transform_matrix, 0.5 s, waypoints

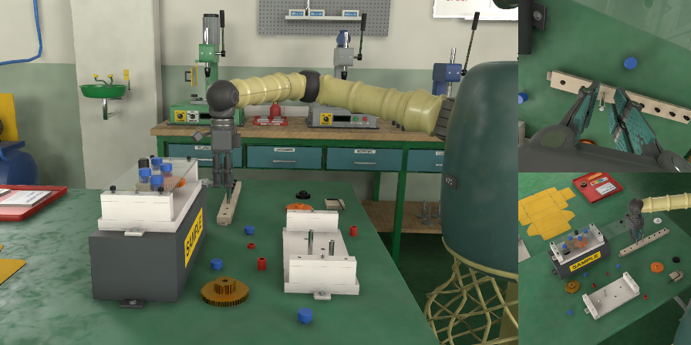R 752 -199 937, -1 -1 -100, -12 -99 1, 26. Base. Camera 761 1029 1271, -9 -97 -25, -100 8 2
matrix: 0.993 -0.121 -0.008 0.752 -0.121 -0.993 -0.006 -0.199 -0.007 0.007 -1.000 0.937; gripper: 0.026
base: 0.000 0.000 0.000

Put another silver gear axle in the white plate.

matrix: 0.993 -0.122 -0.007 0.751 -0.122 -0.993 -0.006 -0.200 -0.006 0.007 -1.000 0.925; gripper: 0.000
